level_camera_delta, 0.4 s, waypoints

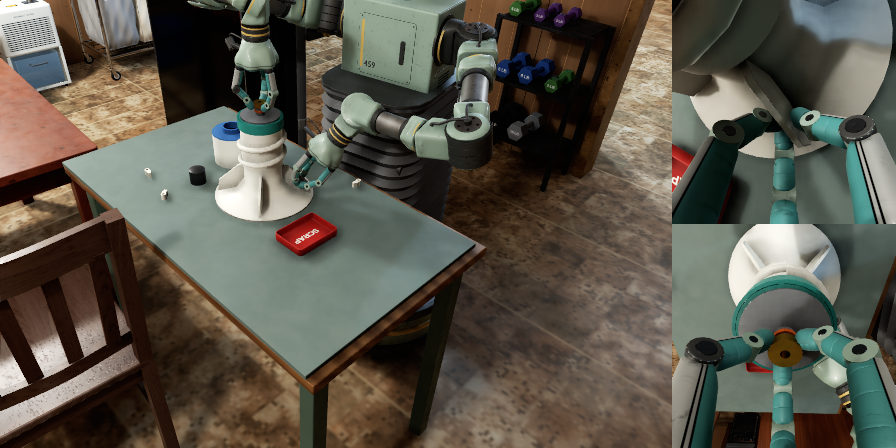R -158 539 1158, 0 100 0, 95 0 30, 21, tips 0 -18 146, 16 10 146, -17 8 145. L -65 747 1153, -58 82 -1, -2 0 100, 0, tips 0 14 145, 5 -2 145, -4 -2 145. Base. Camera 1550, 2 61 80, 100 -3 0

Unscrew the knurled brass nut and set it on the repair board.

R500499501500379500485t500521488i475482482m527489483 L501504500500500499549t500467475i462521457m538522455 B500500500
